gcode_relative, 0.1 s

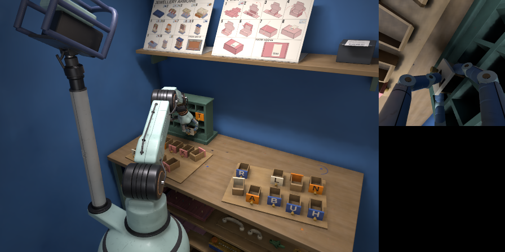R 673 298 104, 34 1 -94, 94 3 34, 35, tips 0 -9 141, 31 13 146, -31 12 146. Base. Camera -458 -532 871, 71 52 -47, 56 -82 -6

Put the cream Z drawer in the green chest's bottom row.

G91 G1 X0.1 Y0.0 Z-0.3 A0.0 B0.0 C0.0 S36.5
M100 (thumb) 0.0 -2.1 0.2
M100 (index) 4.7 1.5 0.6
M100 (middle) -4.7 1.5 0.7
